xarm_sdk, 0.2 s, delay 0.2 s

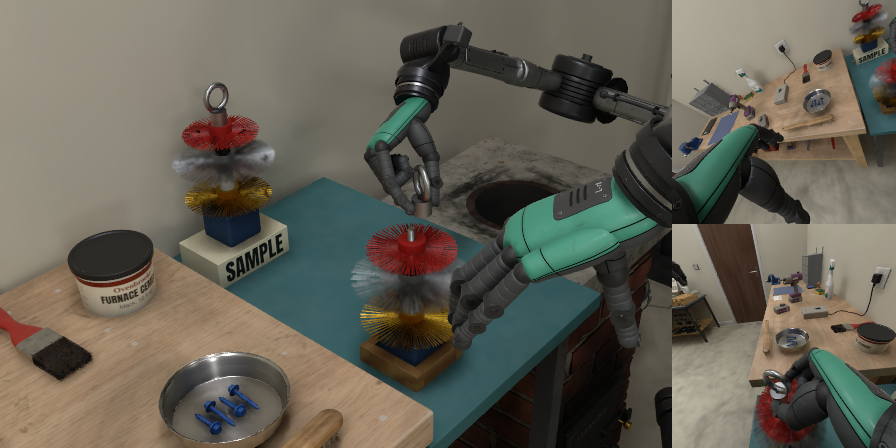R 518 6 249, -44 51 -74, 76 65 0, 10, tips 16 29 124, 15 63 125, 7 45 63, -10 43 56, -22 42 51. L 362 404 385, 0 0 -100, -100 0 0, 96, tips 15 12 123, 21 -106 124, 4 -106 125, -13 -107 122, -28 -104 102. Base. Camera 380 930 793, 22 -82 -52, -97 -23 -5
right.set_servo_cartesian([518.4, 5.6, 249.4, -179.9, -42.0, 130.7])
right.set_gripper_position(88)
right.move_thumb(15.5, 28.8, 123.9)
right.move_index(15.2, 62.9, 125.2)
right.move_middle(6.8, 44.7, 62.6)
right.move_ring(-9.9, 43.2, 55.7)
right.move_little(-21.9, 41.8, 51.2)
left.set_servo_cartesian([361.7, 403.9, 385.2, 180.0, -0.1, -90.0])
left.set_gripper_position(850)
left.move_thumb(15.1, 12.0, 123.1)
left.move_index(21.1, -105.7, 124.2)
left.move_middle(4.0, -106.2, 125.3)
left.move_ring(-12.5, -106.9, 121.5)
left.move_little(-28.1, -104.4, 102.2)
base.move(0.0, 0.0, 0.0)

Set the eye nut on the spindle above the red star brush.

right.set_servo_cartesian([530.9, 13.1, 237.1, -180.5, -41.9, 130.6])
right.set_gripper_position(0)
right.move_thumb(16.4, 46.3, 118.3)
right.move_index(17.4, 46.2, 119.4)
right.move_middle(6.8, 44.7, 62.5)
right.move_ring(-10.0, 43.5, 55.5)
right.move_little(-21.1, 41.0, 51.2)
left.set_servo_cartesian([361.3, 403.3, 385.2, 180.0, -0.2, -90.0])
base.move(0.0, -0.1, 0.0)
